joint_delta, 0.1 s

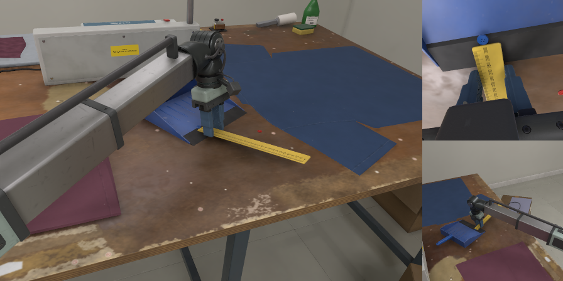R joints 53 98 182 213 -10 -99 -84, 553 -726 26, -16 -9 -98, 50 -87 0, 33. Camera -148 -413 522, 75 -33 -57, -36 -93 6

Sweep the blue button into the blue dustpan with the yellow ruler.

R485502502502501495514467
